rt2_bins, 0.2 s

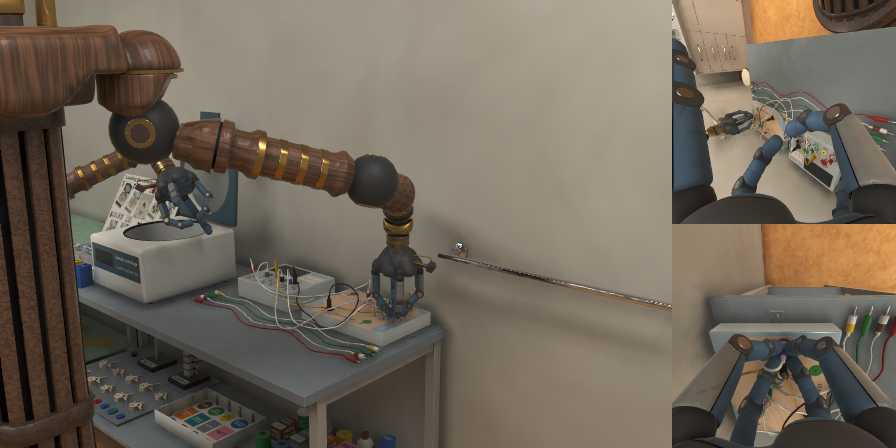R 776 -290 68, -1 0 -100, -70 71 1, 11, tips 0 -16 178, 14 0 177, 0 14 177, -15 1 177. L 522 228 277, 0 -71 -71, -70 51 -50, 12, tips 0 16 163, 144 0 160, 0 -16 163, -145 0 158. Base. Camera -650 -1413 755, 71 66 -24, 68 -73 -1

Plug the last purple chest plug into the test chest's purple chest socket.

0 128 128 128 128 128 128 220 128 126 128 131 128 129 128 131 128 126 128 129 128 128 128 128 128 128 239 128 128 128 128 128 128 128 128 128 128 128 128 128 128 128
